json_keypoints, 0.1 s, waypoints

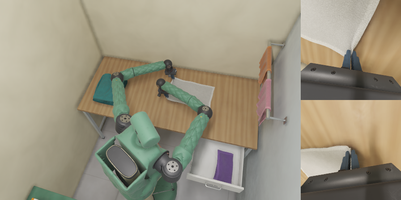R 631 355 871, 12 -21 -97, -48 84 -24, 5. L 837 467 871, 13 -21 -97, -49 84 -25, 5. Base. Camera -186 -517 2698, 31 44 -84, 72 -69 -10
{"right": {"points": [616.9, 380.2, 987.3, 637.5, 344.6, 873.9, 625.5, 365.5, 867.9]}, "left": {"points": [821.8, 492.3, 987.2, 830.8, 477.3, 867.8, 843.0, 456.3, 874.0]}, "base": [0.0, 0.0, 0.000]}

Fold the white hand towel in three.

{"right": {"points": [637.1, 344.8, 1039.7, 651.9, 318.9, 922.8, 639.1, 341.3, 919.1]}, "left": {"points": [842.2, 457.0, 1039.9, 844.5, 453.2, 919.3, 857.7, 430.5, 923.1]}, "base": [0.3, 0.1, 0.001]}
